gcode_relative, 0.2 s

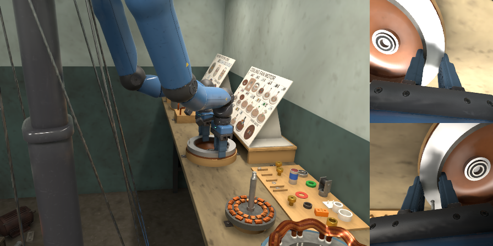R 472 59 42, 0 0 -100, 7 100 0, 28. L 487 228 44, 1 0 -100, 3 100 0, 28. Base. Camera -80 -847 515, 38 87 -32, 92 -40 2

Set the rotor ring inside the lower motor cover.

T1 G91 G1 X0.0 Y0.0 Z0.0 A0.0 B0.0 C0.0 S39.4
T2 G91 G1 X0.0 Y0.0 Z0.0 A0.0 B0.0 C0.0 S39.9
